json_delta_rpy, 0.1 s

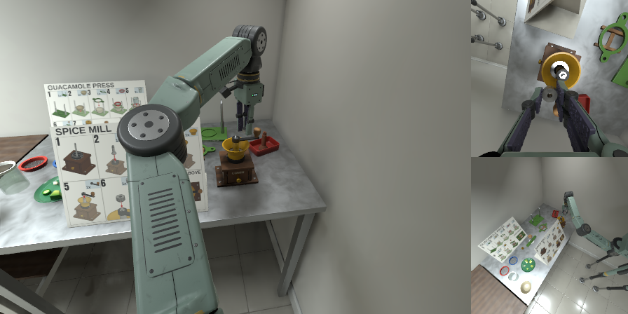R 825 -117 223, 0 0 -100, 95 31 0, 24. Base. Head -7 37. Camera 243 -10 542, 80 -10 -60, -12 -99 0

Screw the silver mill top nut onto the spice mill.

{"arm": {"position": {"x": 4.6, "y": 6.9, "z": -2.4}, "rotation": {"roll": -0.2, "pitch": -0.1, "yaw": 1.7}, "grip": 0.11}}
